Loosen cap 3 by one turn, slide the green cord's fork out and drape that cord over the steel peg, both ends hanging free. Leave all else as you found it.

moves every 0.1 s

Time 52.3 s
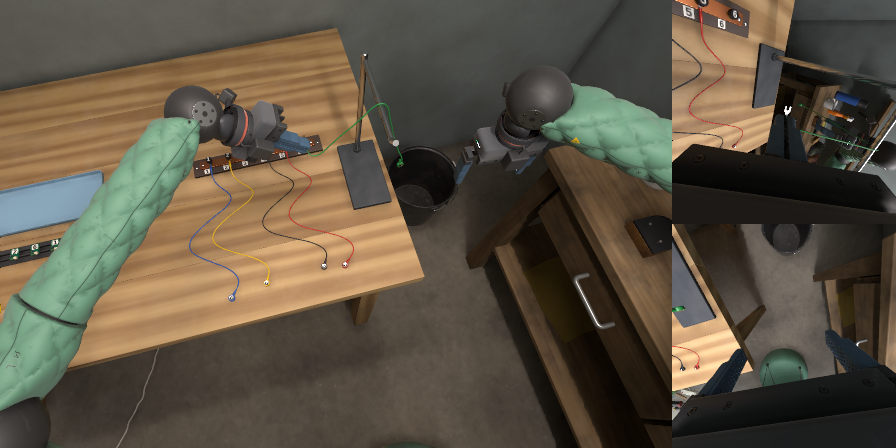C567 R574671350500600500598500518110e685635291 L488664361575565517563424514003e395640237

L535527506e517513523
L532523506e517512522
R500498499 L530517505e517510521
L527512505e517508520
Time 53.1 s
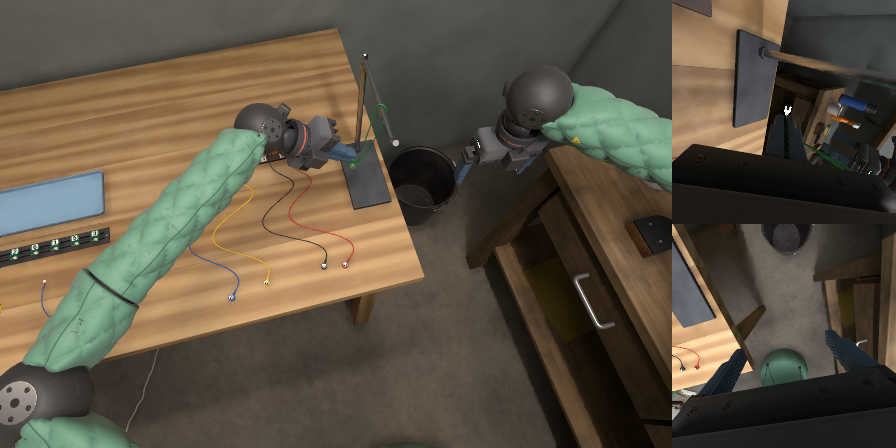C567 R574671350500600500598500517110e685635291 L510679366574565517563424514003e403644247

hold
hold
hold
hold
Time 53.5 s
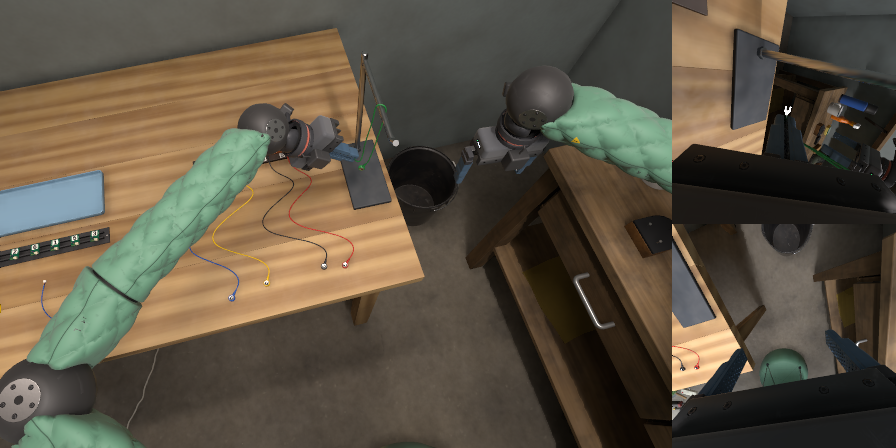C567 R574671350500600500598500517110e685635291 L510679366575564517563424514003e404645248

hold
hold
hold
L499498498
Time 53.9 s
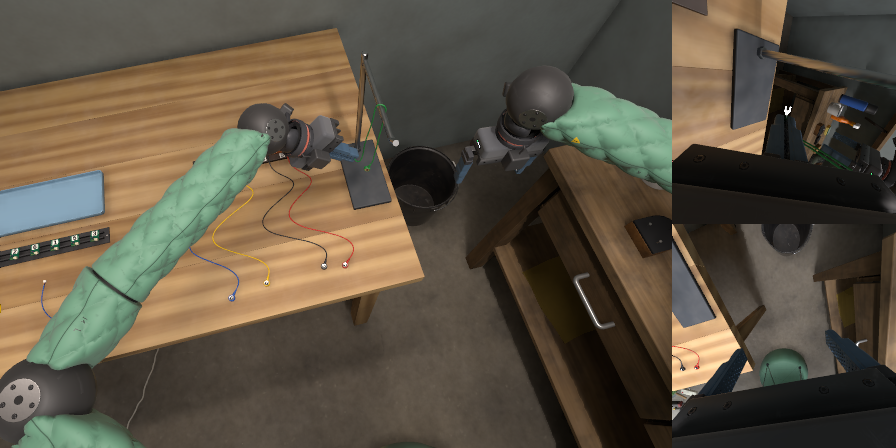C567 R574671350500600500598500517110e685635291 L510679366575564517563424514003e404645248

hold
hold
hold
L500499499500500500532
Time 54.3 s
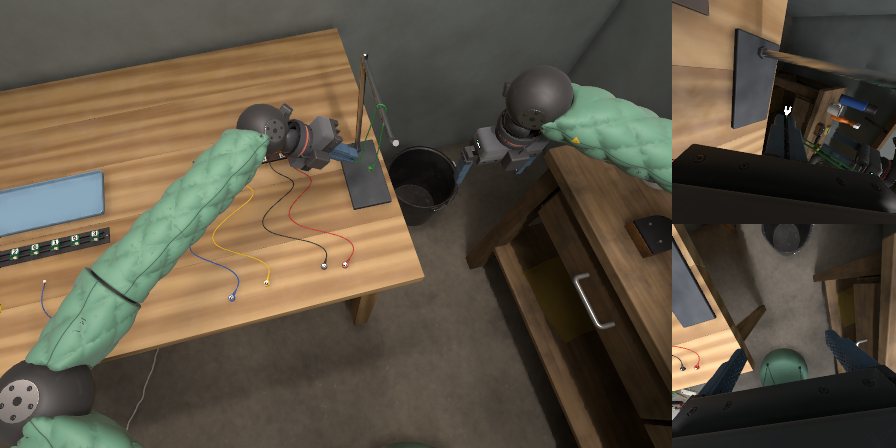C567 R574671350500600500598500518110e685635291 L510679366574564517563424514003e403645247

hold
hold
hold
hold
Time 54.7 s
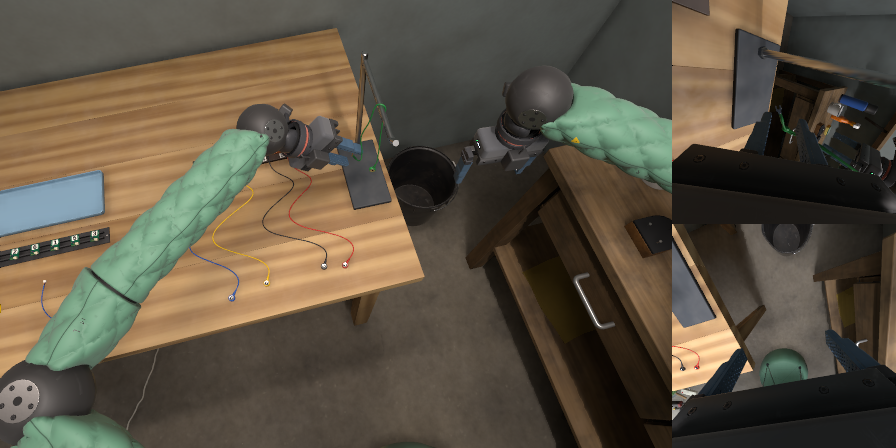C567 R574671350500600500598500518110e685635292 L510679366575564517563424514035e403645247

L496495498
L490490497
L479481494e496498496
L467473492e492494491
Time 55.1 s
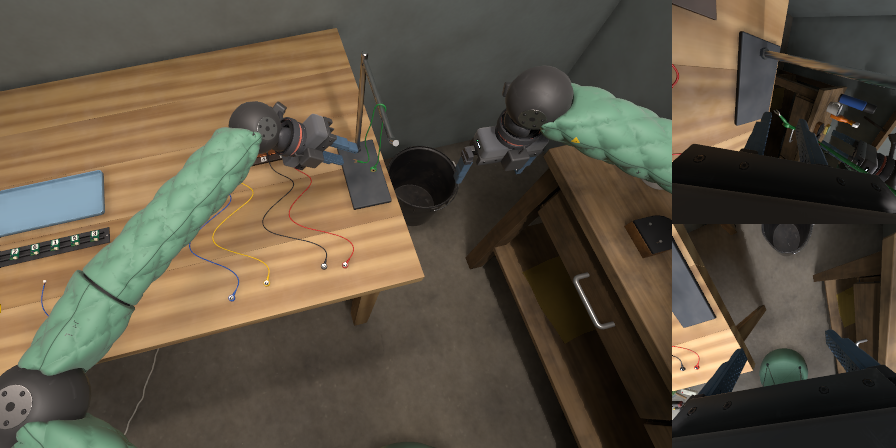C567 R574671350500600500598500518110e685635292 L506676365574565517563424514035e401644245

L459467490e488492485
L458466489e489494486
L465470491e492495489
L475479493
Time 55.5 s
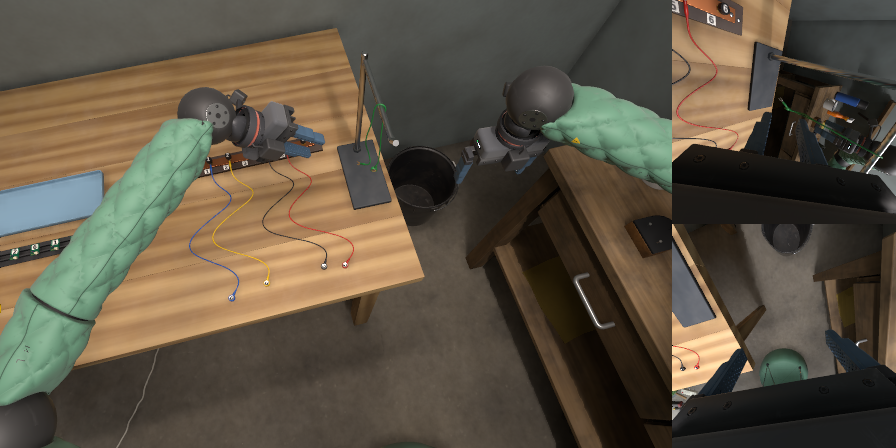C567 R574671350500600500598500517110e685635291 L489663361575564517563423514035e395639237

L486487496
R501499499
hold
hold
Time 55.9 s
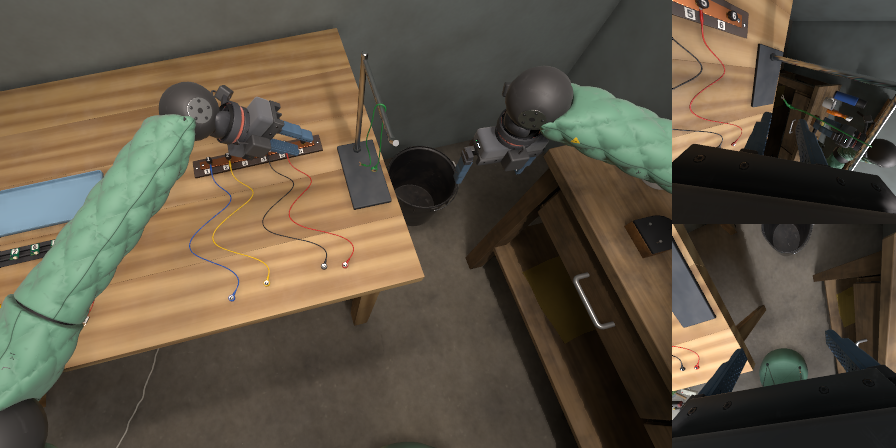C567 R574671350500600500598500518110e685635291 L486660361575564517563424514035e394639235

hold
hold
hold
L502498499
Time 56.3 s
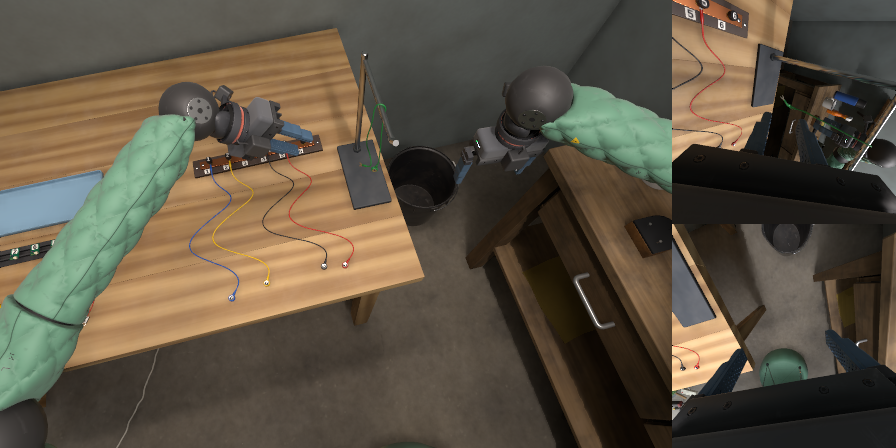C567 R574671350500600500598500518110e685635292 L486660361575564517563424514035e394638235

hold
hold
hold
hold
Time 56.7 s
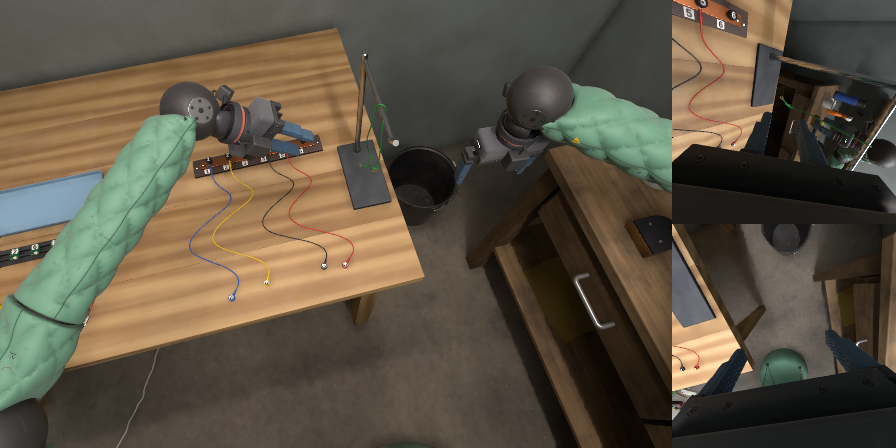C567 R574671350500600500598500517110e685635291 L486660361575564517563424514035e394638235

hold
L501499499
hold
hold
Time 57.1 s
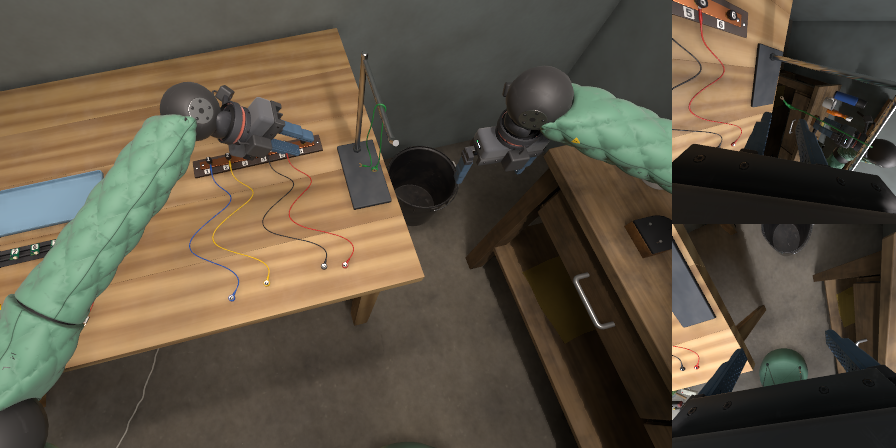C567 R574671350500600500598500517110e685635291 L486660361575564517563424514035e394639235

hold
hold
hold
hold
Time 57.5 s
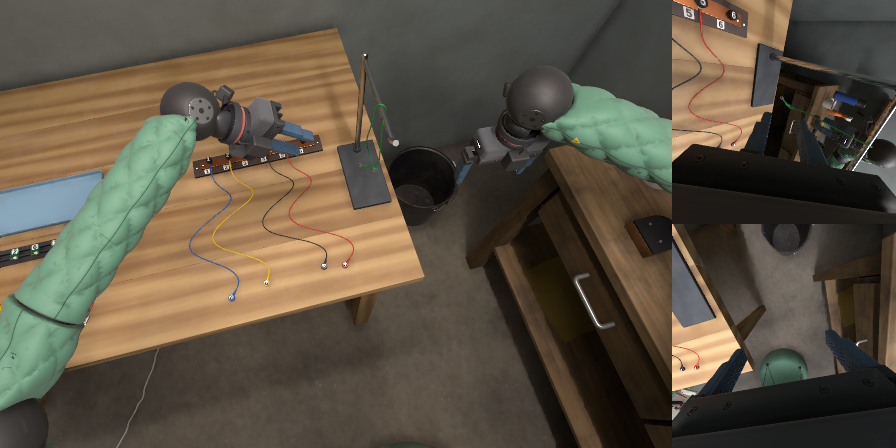C567 R574671350500600500598500517110e685635291 L486660361575564517563424514035e394639235

done
